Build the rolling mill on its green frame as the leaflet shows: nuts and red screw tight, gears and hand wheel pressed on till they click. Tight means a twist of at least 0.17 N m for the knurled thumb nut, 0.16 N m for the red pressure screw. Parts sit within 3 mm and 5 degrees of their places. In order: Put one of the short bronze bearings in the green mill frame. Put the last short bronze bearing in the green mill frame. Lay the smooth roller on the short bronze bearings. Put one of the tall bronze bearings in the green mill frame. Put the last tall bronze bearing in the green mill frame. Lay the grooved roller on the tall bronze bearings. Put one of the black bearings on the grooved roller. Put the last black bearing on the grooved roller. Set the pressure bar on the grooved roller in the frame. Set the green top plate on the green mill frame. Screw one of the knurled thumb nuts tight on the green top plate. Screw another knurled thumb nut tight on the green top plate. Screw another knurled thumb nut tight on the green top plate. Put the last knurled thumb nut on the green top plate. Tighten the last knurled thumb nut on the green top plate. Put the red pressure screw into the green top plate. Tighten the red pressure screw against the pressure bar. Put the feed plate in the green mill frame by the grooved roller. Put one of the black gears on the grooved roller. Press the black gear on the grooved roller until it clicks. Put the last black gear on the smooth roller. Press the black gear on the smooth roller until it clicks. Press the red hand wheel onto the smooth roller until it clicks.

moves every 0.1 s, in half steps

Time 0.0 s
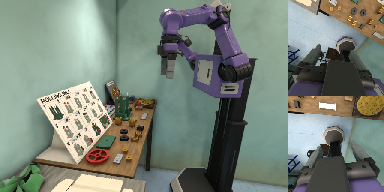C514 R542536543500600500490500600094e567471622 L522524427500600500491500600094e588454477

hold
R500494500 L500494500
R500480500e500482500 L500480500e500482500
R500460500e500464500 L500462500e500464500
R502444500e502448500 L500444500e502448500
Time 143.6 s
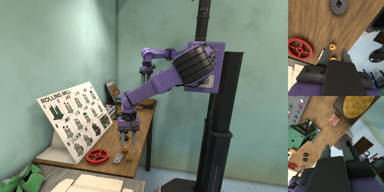C514 R504558557500600500575500567040e557500622 L483605422500600500599500512039e530508366

hold
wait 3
L493508499500502500500
L486516497
L481528495502504499500
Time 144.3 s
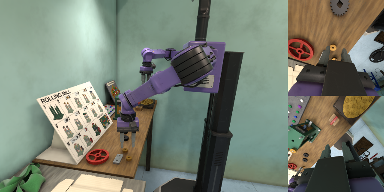C514 R505558557500600500575500567040e557500622 L482606422500600500599500511039e529508366

L481534495
L486536497
L493534499500502500500
L497526499
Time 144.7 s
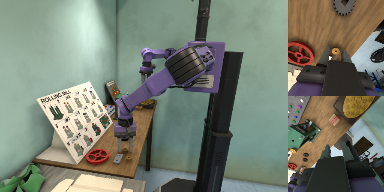C514 R504558557500600500575500567040e557500622 L480612421501600501600499510039e525509368

hold
hold
hold
hold
L500500500500500500472
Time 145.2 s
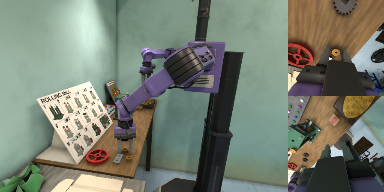C514 R504558557500600500575500567040e557500622 L479613421500600500600500509039e524509369

hold
hold
hold
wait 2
L500482500
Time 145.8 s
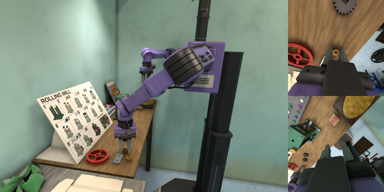C514 R504558557500600500575500567040e557500622 L479613421500600500600500509024e524509369

L498464505500498500500
L493442531502488499500
L485432560500476500500
L479432592499466498500
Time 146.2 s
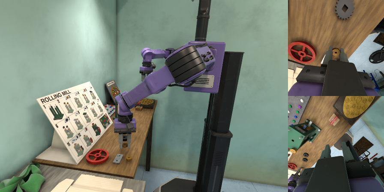C514 R505558556500600500575500567040e557500622 L478606424500600501599500514024e524507369

L473438612499458498500
L470442624499454498500e415480562
L469444628500452500500e415480573
L470444630500450500500e419478578
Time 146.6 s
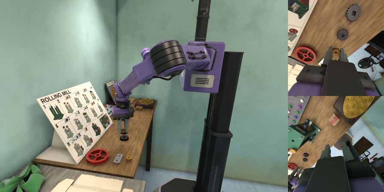C514 R504558557500600500575500567040e557500622 L474597442501600500593499537024e512504377

L471444632502450499500
L470444630502450499500
L471444632500450500500
L470444630500450500500e439466606
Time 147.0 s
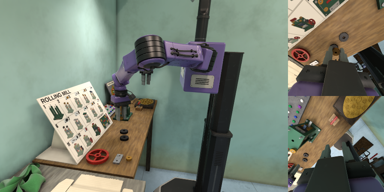C514 R504558557500600500575500567040e557501622 L469588463501600501579499561024e500499392

L471444632500452500500e447468609
L470442630501452502500e456472610
L470444630503450501500e463472614
L470444630503450501500e471472617
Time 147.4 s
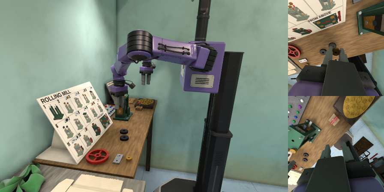C514 R504558557500600500575500567040e557500622 L464579483501600500561499580024e492494409

L470444630502450499500e479474620
L471442632500450500500e487476624
L472444630500452500500e496478624
L472450625501454502500e502486624
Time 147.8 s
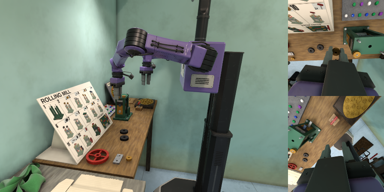C514 R504558557500600500575500567040e557500622 L460572501501600500540499592024e489490429

L475460615501458502500e507498616
L479486584501468502500e508508585
L488510550
L493520520
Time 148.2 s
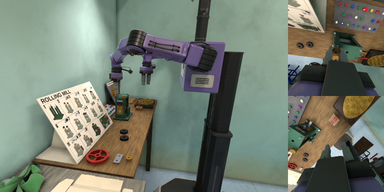C514 R505558557500600500575500567040e557500622 L456566518501600500519500598024e490491444

hold
hold
L500502500
hold
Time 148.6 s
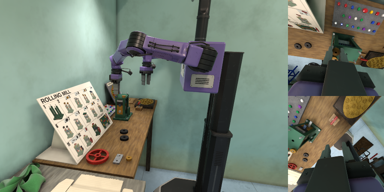C514 R504558557500600500575500567040e557500622 L456569519500600501517499599024e490492445

hold
hold
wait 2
L502500499
L504502499
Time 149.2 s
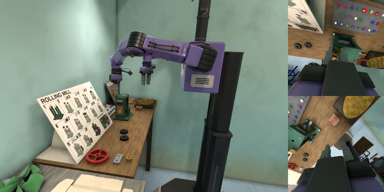C514 R504558557500600500575500567040e557500622 L456569519500600501517499598024e490492445

L504504500
L502506499
L502506499
L500508500
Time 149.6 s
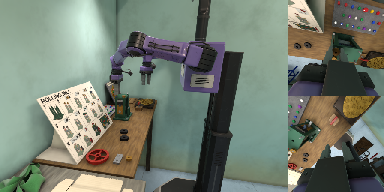C514 R504558557500600500575500567040e557500622 L456570519500600501517499598024e490492445

L500508500
L500508500
L500510500
L500512500
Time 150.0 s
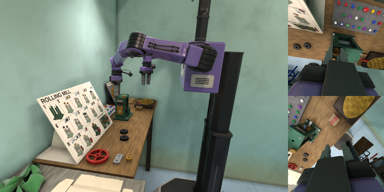C514 R504558557500600500575500567040e557500622 L456571520500600501517499598024e490493446

L502514499
L500512500501498502500
L500510500
hold
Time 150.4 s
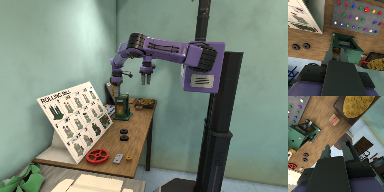C514 R504558557500600500575500567040e557500622 L456573520500600501517499599024e490493446

hold
hold
L499502498500516500500
L499500498500536500500
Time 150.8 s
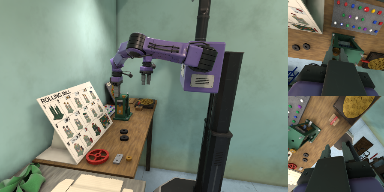C514 R505558557500600500575500567040e557500622 L456573520500600501520499598024e490493446

L499500498501574502500e494522490
L499500498501608502500
L499500498501632502500e493534483
L499500498501642502500
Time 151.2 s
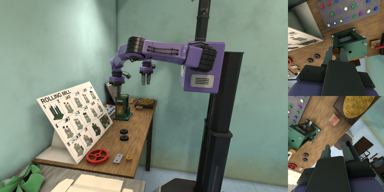C514 R504558557500600500575501567040e557501622 L456573520500600501569499572024e489497444

L499500498501642502500e495538487
L500500500501630502510
L507502501501594502503
L511502506
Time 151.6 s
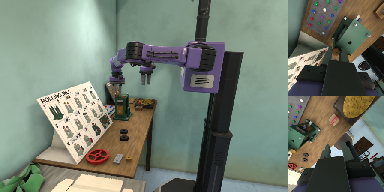C514 R504558557500600500575500567040e557501622 L456573520500600502599500516027e488502443

L504502531
L492500550500508500500
L487500527e506512530
L487500479e495506483
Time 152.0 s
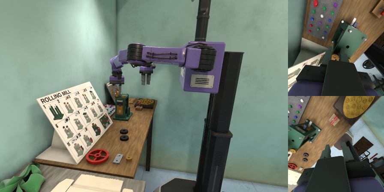C514 R504558557500600500575501567040e557501622 L455573524500600501600500510027e489503448

L499500432e488494427
L512502418e489490412
L515502455
L515500516
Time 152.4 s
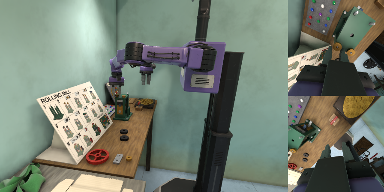C514 R504558556500600500575500567040e557501622 L457573514500600502599500510027e488502437

L504498569
L488498584
L485498543e507514545
L486498482
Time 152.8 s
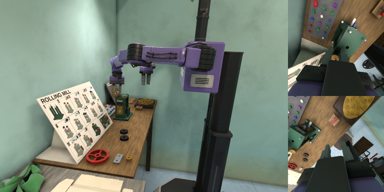C514 R504558557500600499575501567040e557500622 L456573525500600501599500510027e489503448

L498500430
L512502416
L515500457
L513500516e501498514
